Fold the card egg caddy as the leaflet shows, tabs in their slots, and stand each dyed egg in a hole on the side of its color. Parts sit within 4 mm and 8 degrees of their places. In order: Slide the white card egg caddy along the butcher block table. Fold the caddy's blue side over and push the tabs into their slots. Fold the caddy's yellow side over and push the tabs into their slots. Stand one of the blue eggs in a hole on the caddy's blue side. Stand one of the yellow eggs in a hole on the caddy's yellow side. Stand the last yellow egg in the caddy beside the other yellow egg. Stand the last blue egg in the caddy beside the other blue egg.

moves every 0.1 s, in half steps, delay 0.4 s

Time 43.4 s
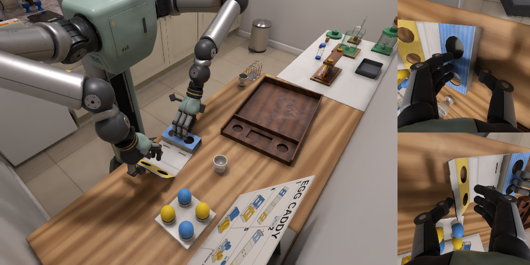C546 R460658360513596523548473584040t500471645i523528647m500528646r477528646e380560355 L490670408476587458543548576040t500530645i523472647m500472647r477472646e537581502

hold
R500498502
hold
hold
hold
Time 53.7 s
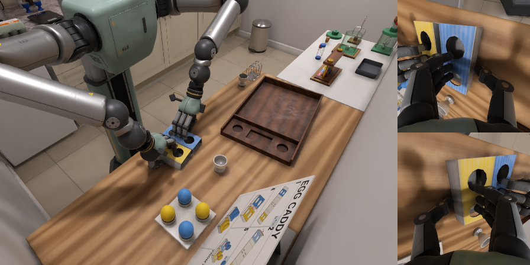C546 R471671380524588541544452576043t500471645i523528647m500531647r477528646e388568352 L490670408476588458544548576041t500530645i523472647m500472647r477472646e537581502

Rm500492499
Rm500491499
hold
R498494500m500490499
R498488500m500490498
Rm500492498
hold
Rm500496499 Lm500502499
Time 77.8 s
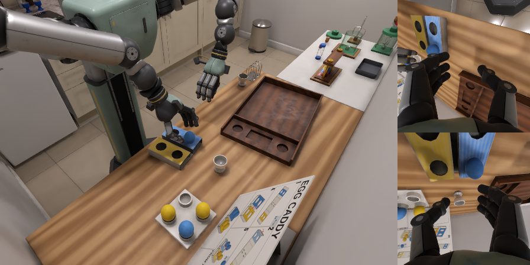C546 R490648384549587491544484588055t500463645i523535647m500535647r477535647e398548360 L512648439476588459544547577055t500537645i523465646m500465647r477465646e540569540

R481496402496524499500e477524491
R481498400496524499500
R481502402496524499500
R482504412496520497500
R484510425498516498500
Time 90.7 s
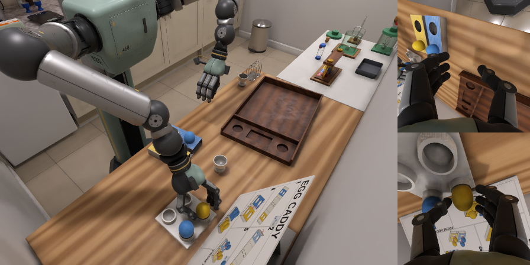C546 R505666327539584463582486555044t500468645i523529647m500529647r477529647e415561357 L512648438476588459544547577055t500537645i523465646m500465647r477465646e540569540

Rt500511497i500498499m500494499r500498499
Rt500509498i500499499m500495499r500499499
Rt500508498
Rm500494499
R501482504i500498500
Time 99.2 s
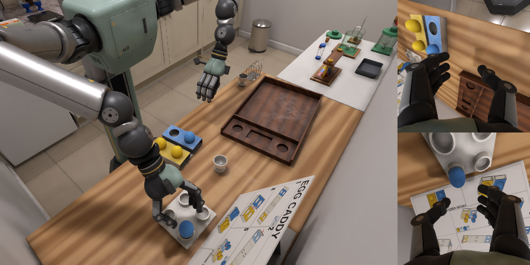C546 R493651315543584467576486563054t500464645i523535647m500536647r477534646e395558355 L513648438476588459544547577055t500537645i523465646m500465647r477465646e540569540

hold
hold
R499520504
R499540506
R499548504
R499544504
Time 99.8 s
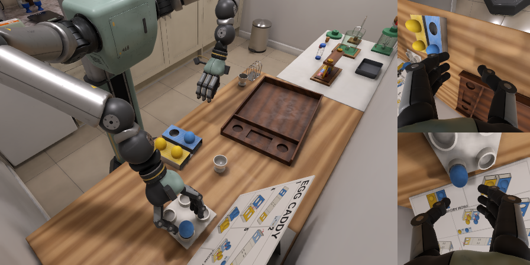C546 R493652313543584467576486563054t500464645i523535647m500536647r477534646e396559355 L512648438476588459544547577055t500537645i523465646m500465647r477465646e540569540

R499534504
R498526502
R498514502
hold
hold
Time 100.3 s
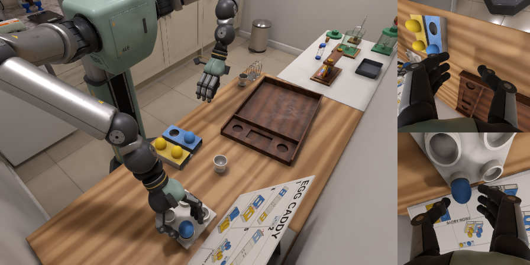C546 R493663313543584467576486563054t500464645i523535647m500536647r477534646e399563353 L512648438476588459544547577055t500537645i523465646m500465647r477465646e540569540

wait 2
Rt500502500i500498500m500498500r500499500
Rt500505500i500494500m500494500r500495500
Rt500509500i500491500m500491500r500492500
Rt500511500i500489500m500489500r500489501
Rt500512500i500489500m500489500r500488501
Rt500501500i500500499m500500499r500501500
Rt500503498i500501499m500499499r500503499
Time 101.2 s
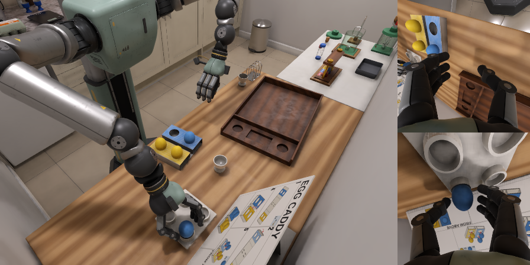C546 R493666313543584467576486563051t500465645i523533647m500534647r477533646e400564353 L512648438476588459544547577055t500537645i523465646m500465647r477465646e540569540

Rt500506497i500501499m500497498r500502499
Rt500508497i500498499m500496499r500499499
Rt500509498i500496499m500494499r500497499
R501494504m500493499
R499468504
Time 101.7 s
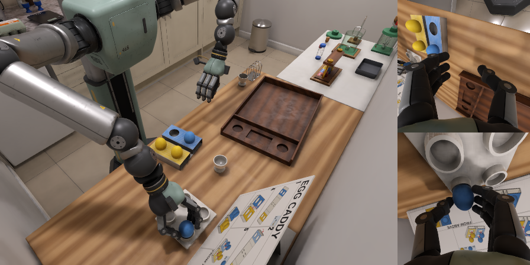C546 R493666313543584467576486563039t500471646i523524646m500527647r477525647e400564353 L512648438476588459544547577055t500537645i523465646m500465647r477465646e540569540

R499438504m500491498r500498500
R497418506i500497500
R496416515500496500500
R491436542500482500500
R487460568500470500500e456492504
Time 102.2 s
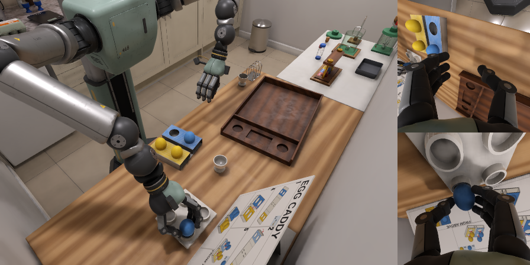C546 R493663313543584467576486564037t500474644i523523646m500528647r477523646e399563353 L512648438476588459544547577055t500537645i523465646m500465647r477465646e540569540

R483482581500466502500e458502500
R483492587498464502500
R485498587500464500500
R485498587500464500500
R483498587500462500500
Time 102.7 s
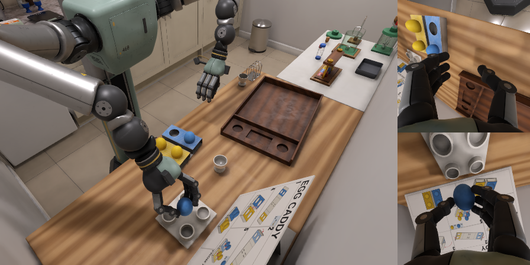C546 R492646322547584473568486572037t500474644i523522646m500528647r477522646e389557356 L512648438476588459544547577055t500537645i523465646m500465647r477465646e540569540

R485498587500462500500
R485498587500464502500
R485498587500464502500
R485498587500464500500
R486498589502462500500
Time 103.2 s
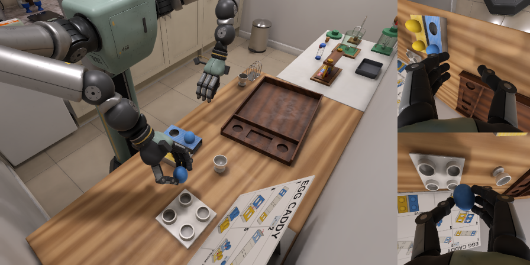C546 R488645346553584490539487591037t500474644i523522646m500528647r477522646e378558356 L512648438476588459544547577055t500537645i523465646m500465647r477465646e540569540

R486498589502462502500
R485498585500464502500
R486498589500464500500
R488498588500462500500
R486502589500462500500i500496499m500490498
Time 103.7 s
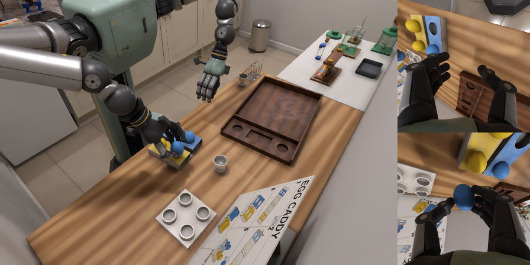C546 R484645370553584509505487599037t500474644i523522646m500528647r477522646e375559356 L512648438476588459544547577055t500537645i523465646m500465647r477465646e540569540

R487506584500466500500e532492500
R489520572500476500500
R490532558502484502500
R493534537
R495528523t500506499i500497499m500492498
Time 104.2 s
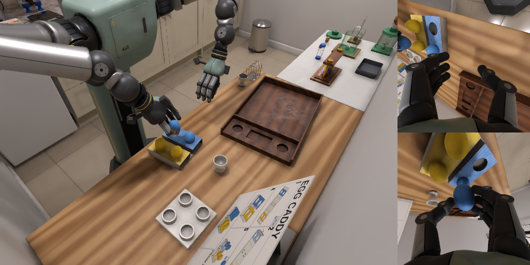C546 R480646394546585526470487595036t500474644i523522646m500528647r477522646e379555357 L512648438476588459544547577055t500537645i523465646m500465647r477465646e540569540

R497516510t500505499i500498499r500501500
hold
hold
R498498502m500493499
hold
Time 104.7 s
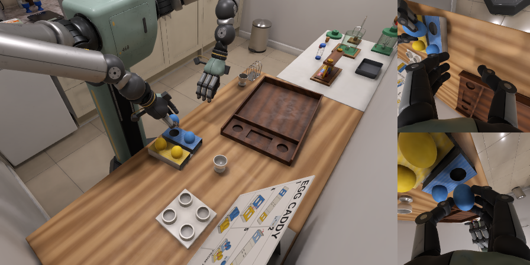C546 R478653408542585533459486590036t500474645i523522646m500528647r477522646e387555356 L513648438476588459544547577055t500537645i523465646m500465647r477465646e540569540

hold
R497514496501500504500
R497530492501500506500
R499534494501500506500
R500532498
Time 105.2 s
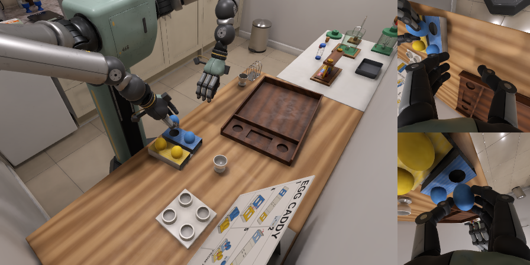C546 R478654408542585533459486590037t500473645i523522646m500527647r477523646e388556356 L512648438476588459544547577055t500537645i523465646m500465647r477465646e540569540

R498526500
R498518500500500500500
R498512502
R498508502
R498502502
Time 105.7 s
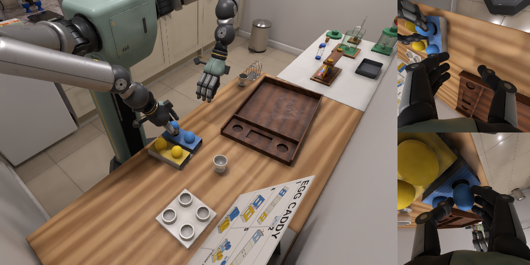C546 R478661406538586533459483590037t500473645i523522646m500527647r477523646e393557355 L513648438476588459544547577055t500537645i523465646m500465647r477465646e540569540

R498498502
Rt500506499m500492498
hold
hold
Rt500503499i500499500m500496499
Rt500500499i500501500m500501500
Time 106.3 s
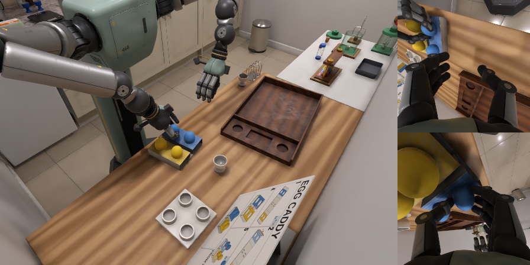C546 R478665406538586533459483590037t500473645i523522646m500527647r477523646e394559354 L512648438476588459544547577055t500537645i523465646m500465647r477465646e540569540

Rt500499500r500501500
Ri500501500m500501500
Rt500499500i500501500m500501500r500502500
Rt500499500i500502500m500502500r500502500
Rt500495500i500506500m500505500r500506500
Rt500491500i500510501m500507500r500510501
Rt500493500i500510501m500505500
hold
Rr500503500
hold
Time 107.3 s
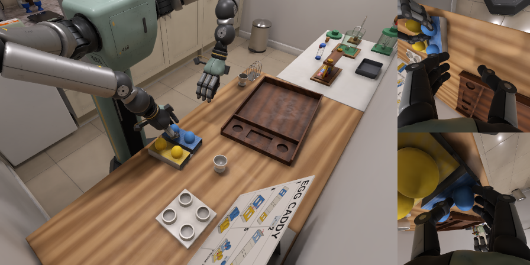C546 R478665406538586533459483590043t500470645i523525646m500530647r477526646e394559355 L512648438476588459544547577055t500537645i523465646m500465647r477465646e540569540

R498480502
R498450500
R496424499
R491412495
R483412480
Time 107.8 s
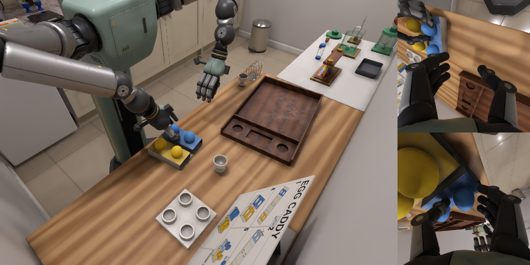C546 R478664406538586533459483590054t500464645i523534647m500535647r477535647e394559355 L512648438476588459544547577055t500537645i523465646m500465647r477465646e540569540

R472420457
R462432441e418520509
R457444431e424534504
R459454435
R470472458
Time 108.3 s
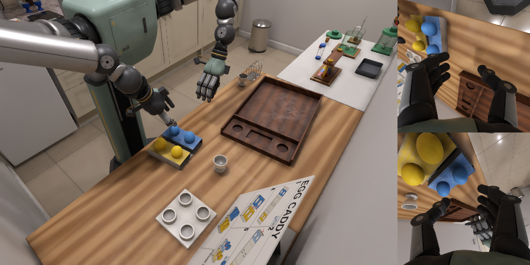C546 R475643403538586533459483590054t500464645i523534647m500535647r477535647e382553358 L512648438476588459544547577055t500537645i523465646m500465647r477465646e540569540

R485484476
R495492493
hold
R498500502
hold
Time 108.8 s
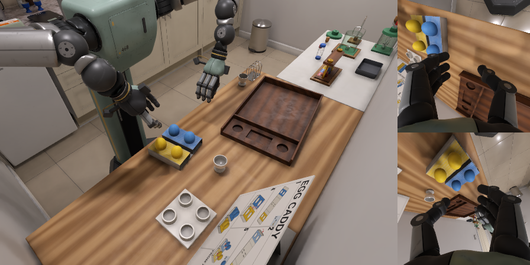C546 R466631388539586534459483589054t500464645i523534647m500535647r477535647e362560360 L512648438476588459544547577055t500537645i523465646m500465647r477465646e540569540

hold
hold
hold
hold
hold
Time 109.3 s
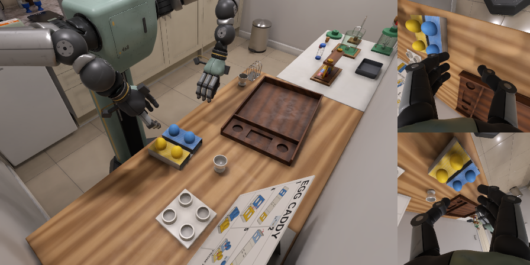C546 R466631387538586534459483590054t500464645i523534647m500535647r477535647e362560360 L512648438476588459544547577055t500537645i523465646m500465647r477465646e540569540

hold
hold
hold
hold
hold
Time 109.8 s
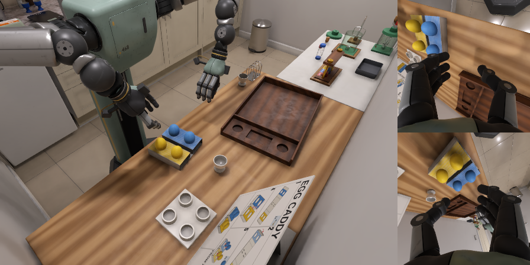C546 R466631387538586534459483590054t500464645i523534647m500535647r477535647e362560360 L512648438476588459544547577055t500537645i523465646m500465647r477465646e540569540

done
